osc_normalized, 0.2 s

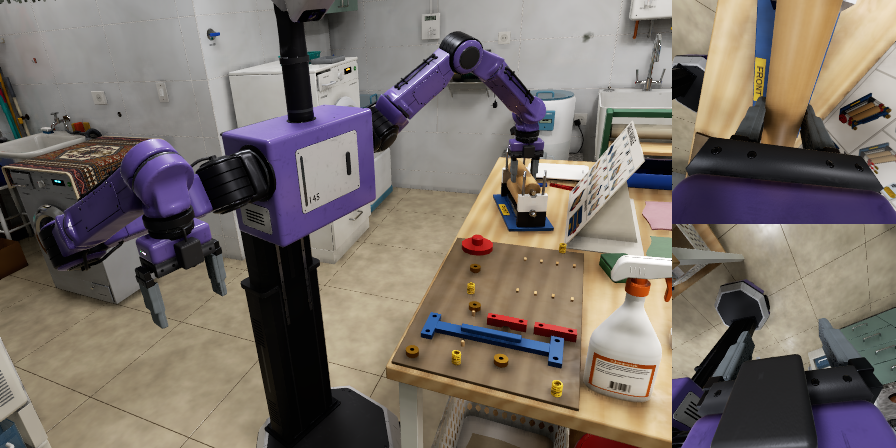R 259 -459 270, 0 0 -100, 0 -100 0, 94. L 306 686 125, 0 0 -100, 82 58 0, 49. Base. Camera 864 -729 661, -64 64 -42, 73 68 -9

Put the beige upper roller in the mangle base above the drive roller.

[0.000, 0.000, 0.000, 0.000, 0.000, 0.000, -1.00, 0.002, -0.001, -0.030, 0.000, 0.000, 0.000, 0.16, 0.000, 0.000, 0.000]
